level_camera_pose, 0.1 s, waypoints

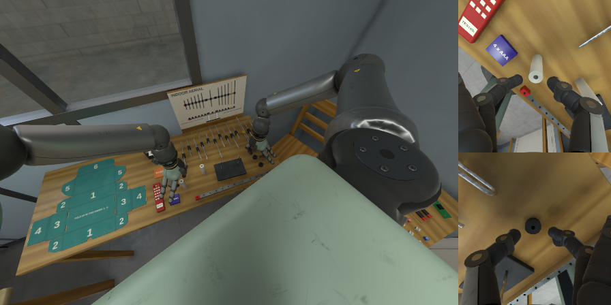R 149 720 450, 5 100 -2, 91 -5 -42, 38, tips 0 -29 145, 23 98 133, 0 27 147, -23 99 132. L -225 663 273, -2 100 -5, 40 5 91, 34, tips 0 27 145, 23 -102 130, 0 -24 147, -23 -102 130. Base. Camera 760, 0 84 54, 100 0 0
R537680362505600498591495458038t500500500i500500500m500500500r500500500 L444666318498600495540505591034t500500500i500500500m500500500r500500500 B500500500

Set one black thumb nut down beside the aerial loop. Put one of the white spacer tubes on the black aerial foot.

R537684362505600498591495458038i500505495r500503497 L443671318499600495542505591034t500501499i500498499r500498499
